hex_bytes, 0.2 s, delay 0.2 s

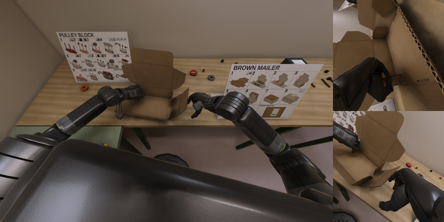R 121 470 287, -26 97 0, -16 -5 99, 44, tips 15 6 125, 15 88 125, 6 43 74, -10 40 66, -21 39 60. L -176 546 438, -15 74 65, -98 -2 -20, 0, tips 17 -36 107, 19 -50 108, 6 -45 63, -10 -43 56, -21 -42 51. Base. Head 14 59. Camera 595, 0 86 51, 100 0 0

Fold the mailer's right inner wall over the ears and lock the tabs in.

96776290E63B773A3489D8008008008008008008008008008008008008008008008078037FC800800800FFF800800800800800800800800800800800800800800800800800800800800
